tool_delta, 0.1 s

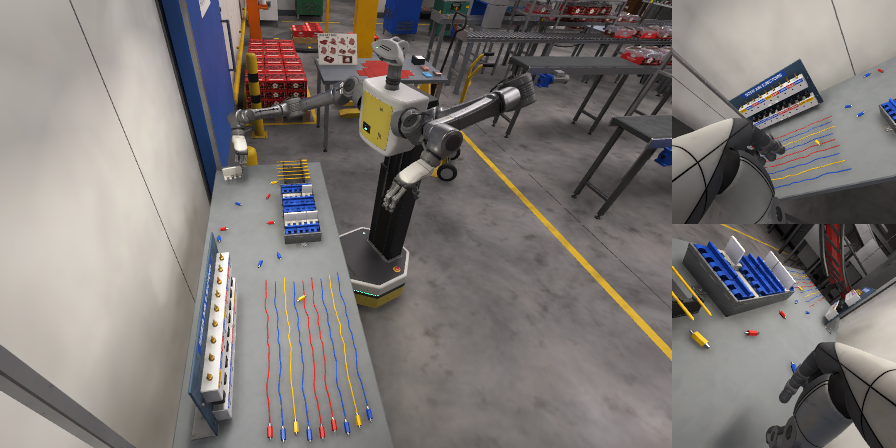R -442 961 1476, -17 98 -7, 35 -1 -94, 17, tips 15 27 135, 17 74 135, 6 47 80, -11 43 71. L 252 662 851, 0 100 0, 86 0 51, 104, tips 9 10 133, 25 -112 135, 6 -113 135, -11 -113 131. Base. Camera 1066, 4 68 74, 100 -5 0

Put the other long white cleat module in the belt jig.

R469464511500496496501t500500500i500500500m500501500r500500500 L500500500 B500500500
